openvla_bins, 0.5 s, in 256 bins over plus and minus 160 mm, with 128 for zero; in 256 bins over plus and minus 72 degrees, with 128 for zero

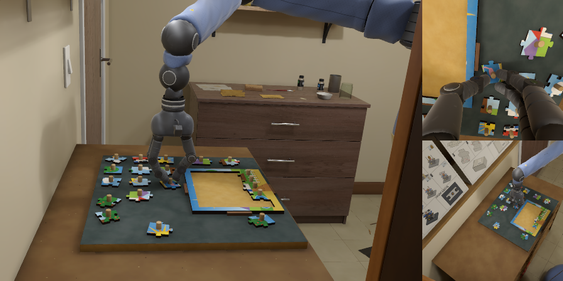R -109 88 1218, -6 95 30, -98 0 -21, 9, tips 0 -16 177, 15 15 178, -15 16 178. Base. Camera 510, 7 -95 -30

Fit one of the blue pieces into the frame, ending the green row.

128 131 129 128 128 128 5 128 128 128 128 127 128 128 124 128 128 128 128
